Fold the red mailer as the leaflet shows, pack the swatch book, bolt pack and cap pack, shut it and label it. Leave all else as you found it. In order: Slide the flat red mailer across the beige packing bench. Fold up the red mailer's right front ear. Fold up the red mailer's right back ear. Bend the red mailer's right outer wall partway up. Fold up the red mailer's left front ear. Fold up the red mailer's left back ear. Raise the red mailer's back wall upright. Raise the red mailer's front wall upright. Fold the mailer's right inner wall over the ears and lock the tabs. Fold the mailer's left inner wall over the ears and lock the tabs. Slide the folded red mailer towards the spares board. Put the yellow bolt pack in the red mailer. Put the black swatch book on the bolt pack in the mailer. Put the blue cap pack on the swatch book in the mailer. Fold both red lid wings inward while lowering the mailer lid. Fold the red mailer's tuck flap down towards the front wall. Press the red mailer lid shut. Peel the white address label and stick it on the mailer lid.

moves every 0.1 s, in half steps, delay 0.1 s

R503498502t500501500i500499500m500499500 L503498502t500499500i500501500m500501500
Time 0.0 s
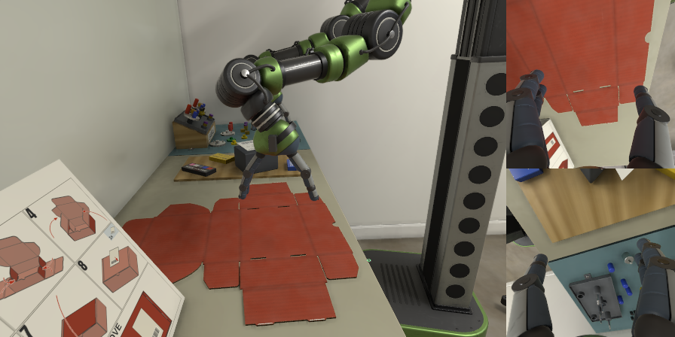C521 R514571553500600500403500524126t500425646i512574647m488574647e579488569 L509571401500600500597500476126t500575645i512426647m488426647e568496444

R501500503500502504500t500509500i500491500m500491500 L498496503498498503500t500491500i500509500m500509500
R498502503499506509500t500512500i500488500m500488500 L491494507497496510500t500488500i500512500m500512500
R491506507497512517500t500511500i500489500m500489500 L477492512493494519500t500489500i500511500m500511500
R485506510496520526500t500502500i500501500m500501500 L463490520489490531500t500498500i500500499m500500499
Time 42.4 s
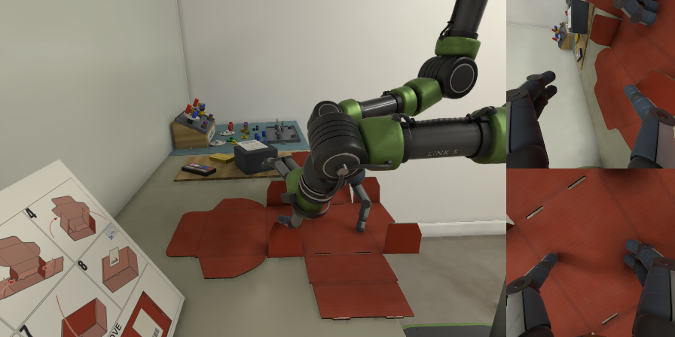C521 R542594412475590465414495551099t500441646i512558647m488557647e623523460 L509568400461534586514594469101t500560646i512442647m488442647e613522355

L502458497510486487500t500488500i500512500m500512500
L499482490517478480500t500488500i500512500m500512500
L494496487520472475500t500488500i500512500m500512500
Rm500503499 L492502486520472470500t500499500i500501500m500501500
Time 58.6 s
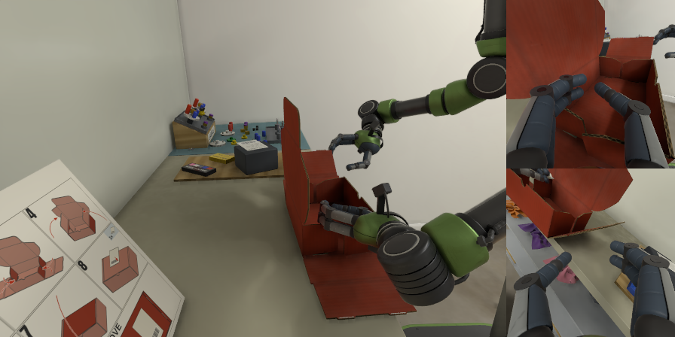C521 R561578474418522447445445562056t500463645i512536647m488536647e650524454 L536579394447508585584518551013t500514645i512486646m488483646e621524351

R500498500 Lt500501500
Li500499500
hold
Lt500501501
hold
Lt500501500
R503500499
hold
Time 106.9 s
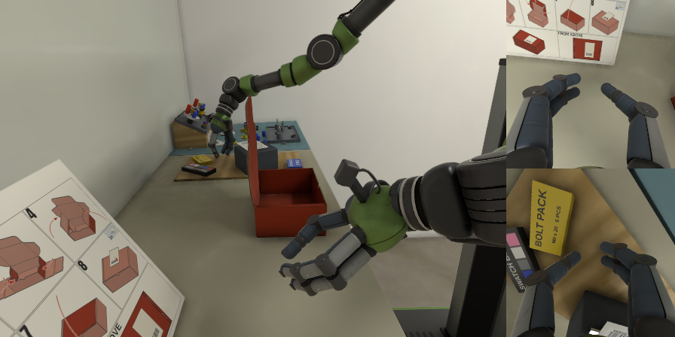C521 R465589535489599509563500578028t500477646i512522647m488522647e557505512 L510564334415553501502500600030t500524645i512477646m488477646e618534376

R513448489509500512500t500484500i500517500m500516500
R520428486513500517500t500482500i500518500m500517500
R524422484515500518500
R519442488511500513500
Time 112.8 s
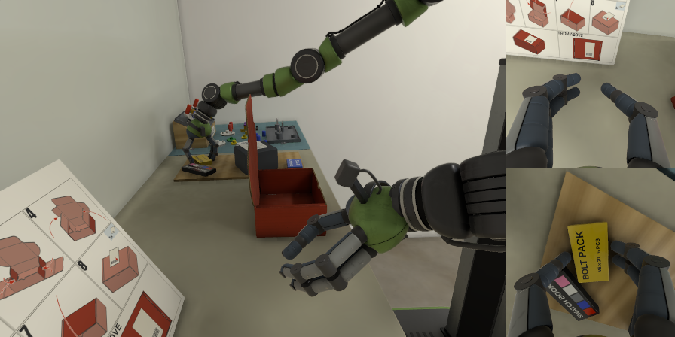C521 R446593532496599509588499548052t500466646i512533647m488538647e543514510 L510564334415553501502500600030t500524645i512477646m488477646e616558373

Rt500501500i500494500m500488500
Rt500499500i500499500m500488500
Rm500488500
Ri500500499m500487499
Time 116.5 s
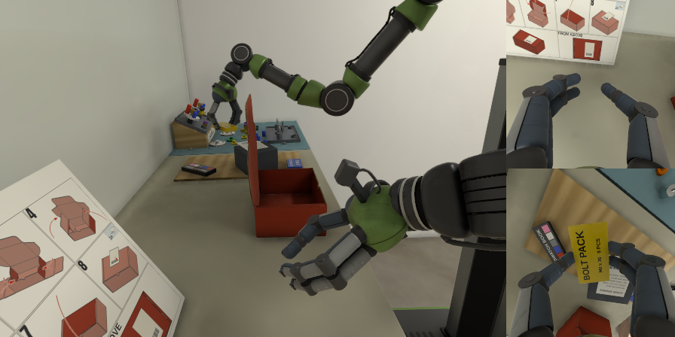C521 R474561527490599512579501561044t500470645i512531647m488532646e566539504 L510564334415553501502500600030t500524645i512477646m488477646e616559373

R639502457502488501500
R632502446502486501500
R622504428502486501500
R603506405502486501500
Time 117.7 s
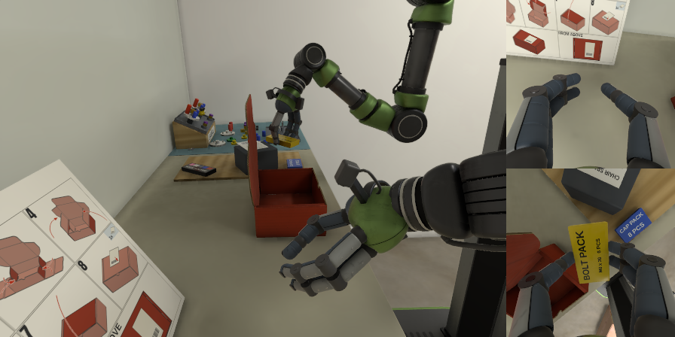C521 R520564475483598513564501577044t500470645i512531647m488532646e612558485 L510564334415553501502500600030t500524645i512477646m488477646e616559373

R504514360502486501500
R498514359501488503500
R498514359501488503500
R498512359501488503500 L502498501
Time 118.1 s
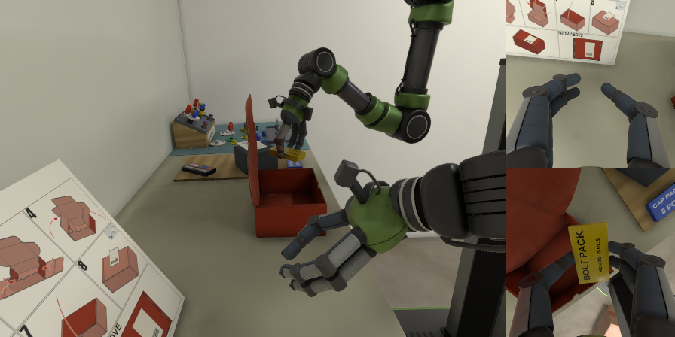C521 R519566455482597514559500581044t500470645i512531647m488532646e611558483 L510564334415553501502500600030t500524645i512477646m488477646e616559373

R496518365501488503500
R495544395498492496500
R492574430493496491500
R493598465492498490500
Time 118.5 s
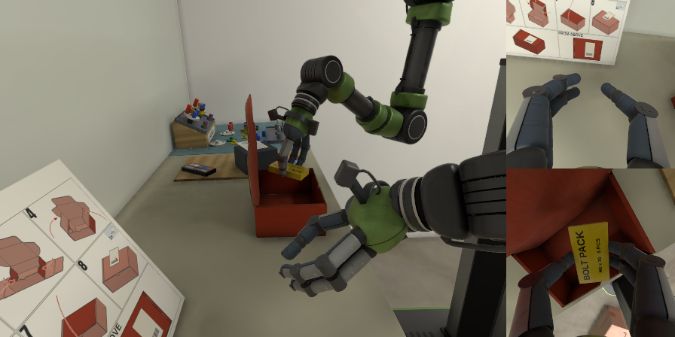C521 R518573432482598513554499584044t500470645i512531647m488532646e606557477 L510564333415553501502500600030t500524645i512477646m488477646e616559373

R494604487492500493500
R497594498
R499578502
R499554502
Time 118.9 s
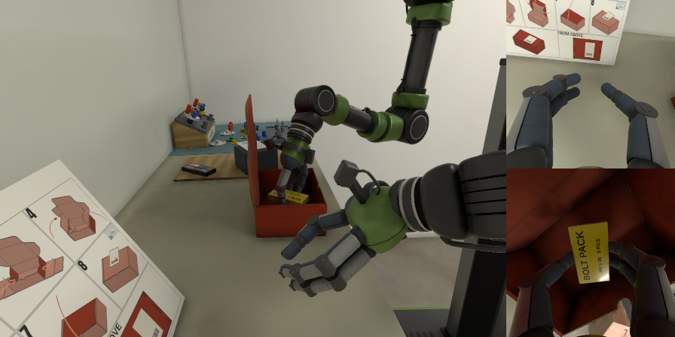C521 R517589430485598510554500584044t500470645i512531647m488532646e608558479 L510564334415553501502500600030t500524645i512477646m488477646e616559373

R501536503
R502518501
hold
hold
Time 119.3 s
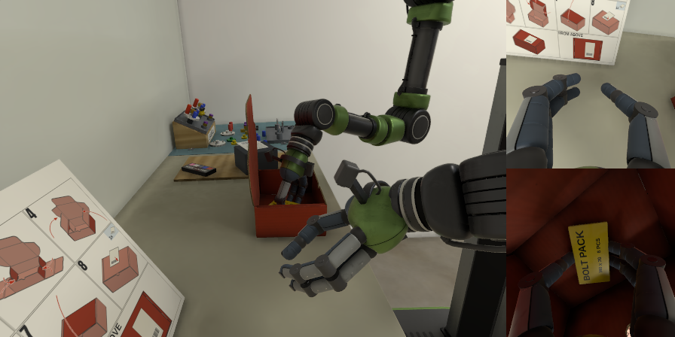C521 R517594430485598510554500584044t500471645i512531647m488532646e609558479 L510564334415553501502500600030t500524645i512477646m488477646e616559373

hold
Rt500509498i500490498m500493499
Rt500501500i500499500m500500501
Rt500499500i500502500m500502500
Rt500498500i500503500m500503500
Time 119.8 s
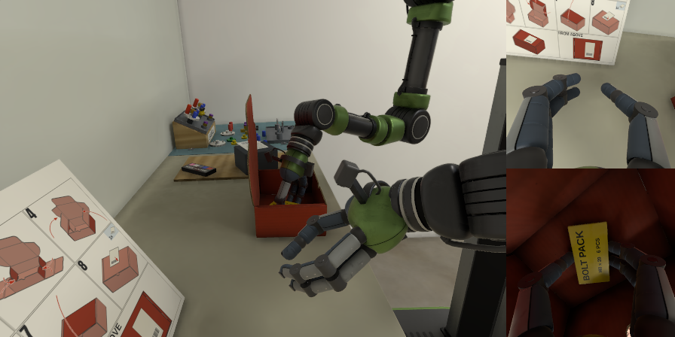C521 R517594430485598510554500584046t500469645i512532647m488532646e609558479 L510564334415553501502500600030t500524645i512477646m488477646e616559373

Rt500497500i500504500m500504500
Rt500493500i500506500m500508500
Rt500493500m500509501
R501500503m500509501
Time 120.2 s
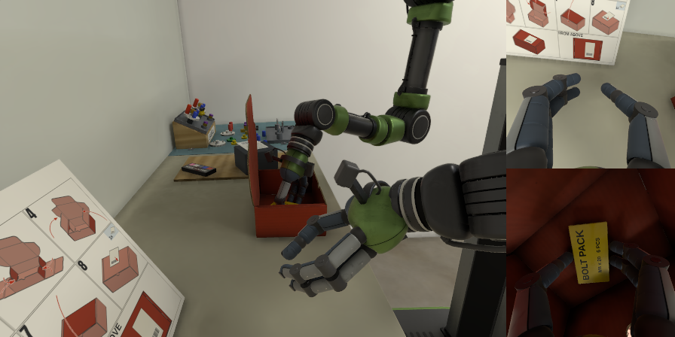C521 R517594430485598510554500584056t500464645i512537647m488536646e609558479 L510564333415553501502500600030t500524645i512477646m488477646e616559373

Rm500507501
Rm500506501
Rm500506501
hold
R503488502
R506464501501498503500m500504500
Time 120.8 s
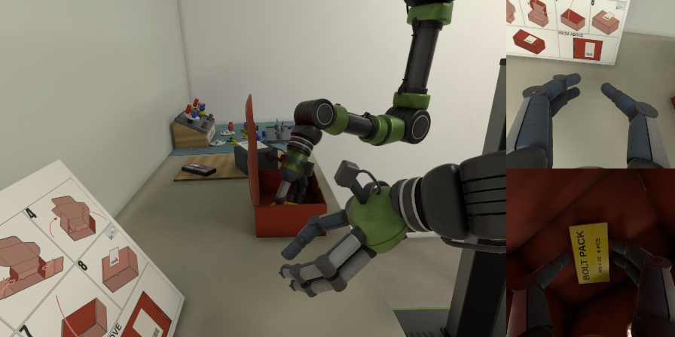C521 R517594430485598510554499584064t500460645i512539647m488543647e609558479 L510564333415553501502500600030t500524645i512477646m488477646e616559373

R509436501501498505500m500500499
R509416501503500507500m500495500
R512408500505500508500m500494500
R512406500505500508500
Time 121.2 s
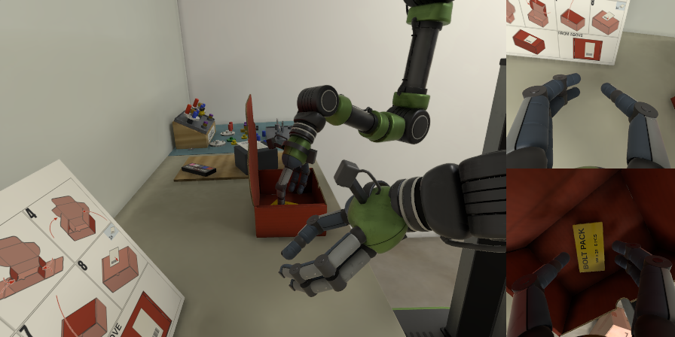C521 R518582430482598511553500585063t500460645i512539647m488541647e608558479 L510564334415553501502500600030t500524645i512477646m488477646e616559373

R512418523504502509500t500497501i500503500m500501500
R508436565500506512500m500502500
R507456606499510513500
R507468630498514515500t500499500
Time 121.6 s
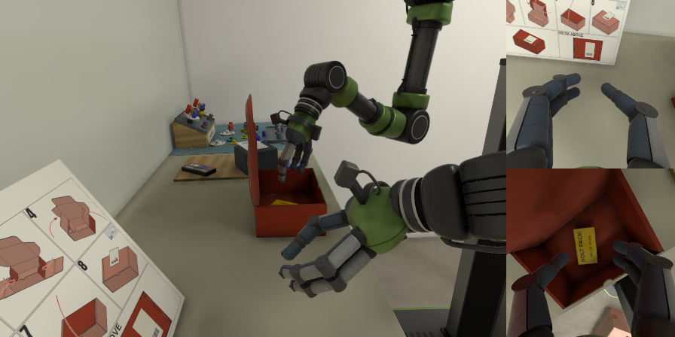C521 R519570438476596513555503583067t500457646i512541647m488541647e610558480 L510564333415553502502500600030t500524645i512477646m488477646e616559373

R508476635499516513500
R507484637500518512500
R506490636503520511500
R501494635504522509500
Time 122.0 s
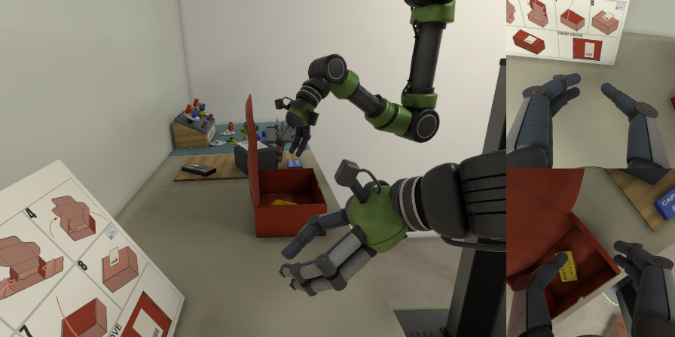C521 R520567458471595514562507578067t500457646i512541647m488542647e618559484 L510564334415553501502500600030t500524645i512477646m488477646e616559373

R488494630504522509500
R466494624505520508500
R440494613507516509500
R418494603507512509500
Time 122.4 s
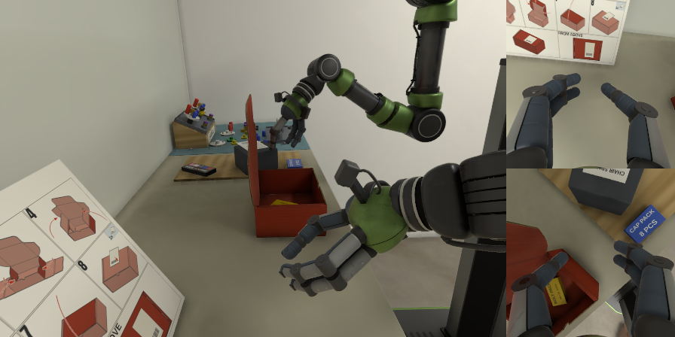C521 R516566482468593520571509570067t500457646i512541647m488542647e621559485 L510564334415553501502500600030t500524645i512477646m488477646e616559373

R403494589507508509500
R393494578505502508500
R385496564504498505500
R379498551505494503500
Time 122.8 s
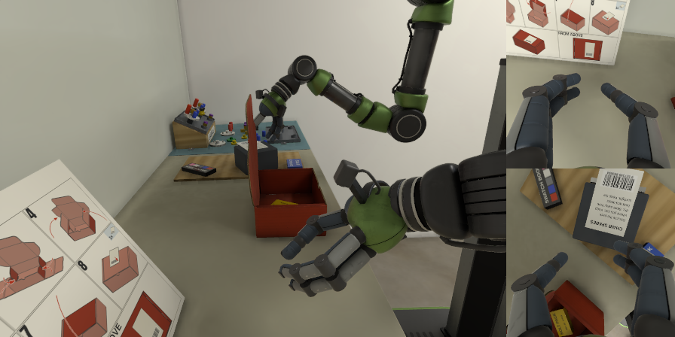C521 R501566495466591523573510568067t500457646i512541647m488542647e610558486 L510564334415553501502500600030t500524645i512477646m488477646e616559373

R373500541504490500500
R370500535503488499500
R369500532501488498500
R369500529500488496500
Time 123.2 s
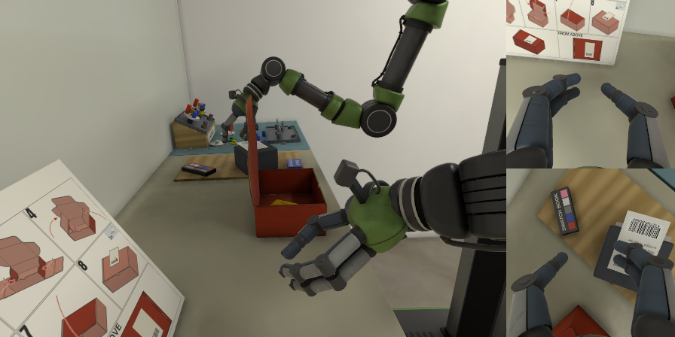C521 R479566502465591523569508572067t500457646i512541647m488542647e591554489 L510564334415553501502500600030t500524645i512477646m488477646e616559373

R373508529499486490500
R377524527498486485500
R399540521496486479500
R430550512494490478500
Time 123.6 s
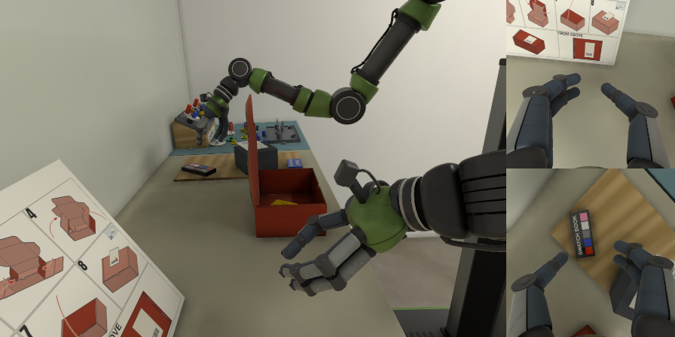C521 R457569507469593520564504577067t500457646i512541647m488542647e570544494 L510564334415553501502500600030t500524645i512477646m488477646e616559373

R465546505497492482500
R488528500497496489500
hold
R503500499
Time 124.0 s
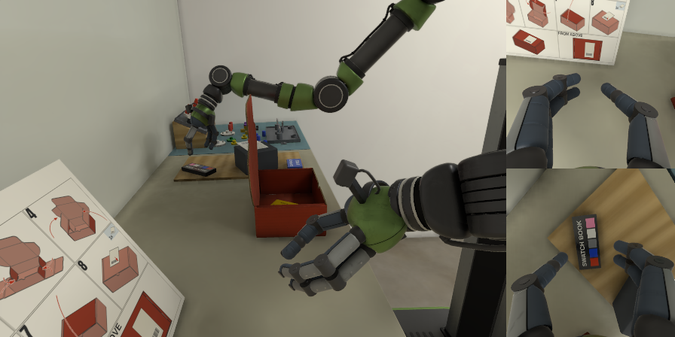C521 R450576508478596517560500580067t500457646i512541647m488542647e558535497 L510564334415553501502500600030t500524645i512477646m488477646e616559373

hold
hold
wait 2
R495520501493498491500
R486540501485498482500
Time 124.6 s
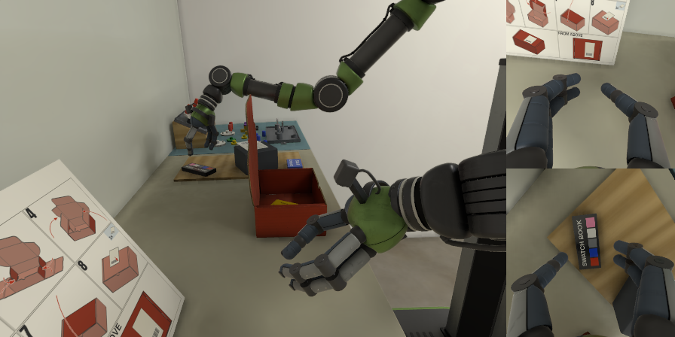C521 R451576508478596517560500580067t500457646i512541647m488542647e557534497 L510564334415553501502500600030t500524645i512477646m488477646e616559373

R479558504480498474500
R479562504480498474500
R486562504486498480500
R495558501
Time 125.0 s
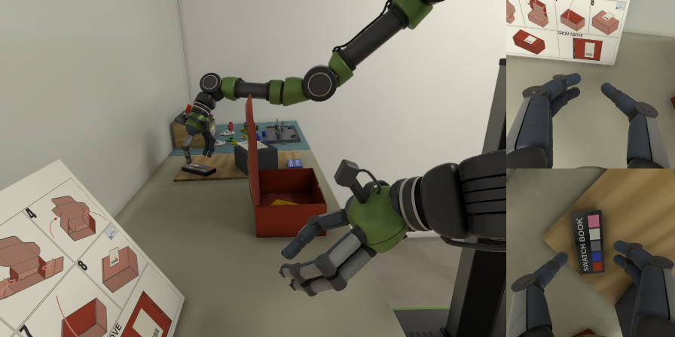C521 R448584508490599508559500580067t500457646i512541647m488542647e548525500 L510564334415553501502500600030t500524645i512477646m488477646e616559373

R502546501
R504532500
hold
hold
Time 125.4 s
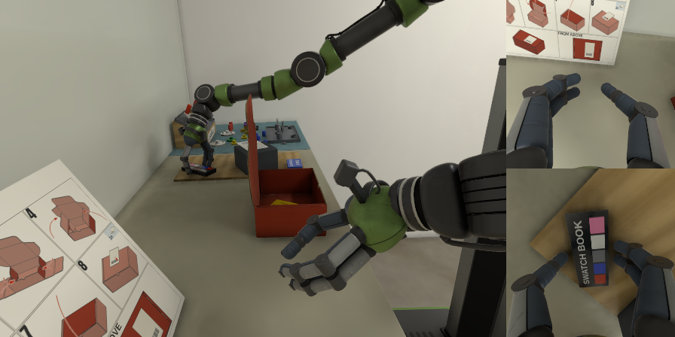C521 R447593509495600504559500581067t500457646i512541647m488542647e542515502 L510564334415553501502500600030t500524645i512477646m488477646e616558373

hold
R503504499t500504500i500496500m500496500
Rt500512500i500488500m500488500
hold
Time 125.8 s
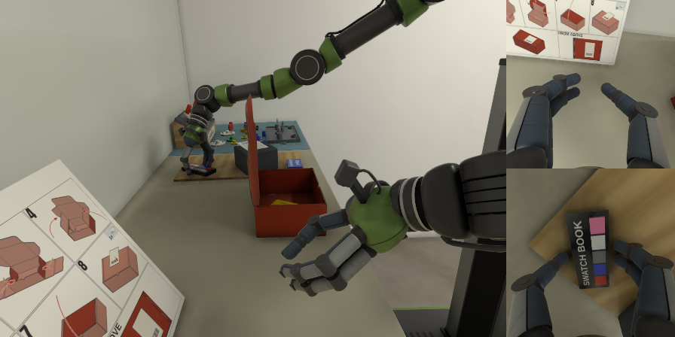C521 R447593509495600505559499581067t500458646i512541647m488542646e541514502 L510564334415553501502500600030t500524645i512477646m488477646e616558373

Rt500512500i500488500m500488500
Rt500511500i500493500m500488500
Rt500502499i500498499m500499500
Rt500509497i500492498m500496499
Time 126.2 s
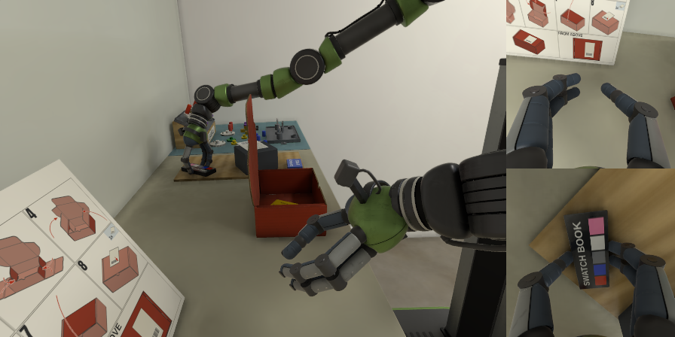C521 R446593509495600504559500581048t500467646i512532648m488533647e541514502 L510564334415553501502500600030t500524645i512477646m488477646e616559373

Rt500516495i500486496m500490498
Rt500521493i500483495m500486497
Rt500520494
Ri500482496
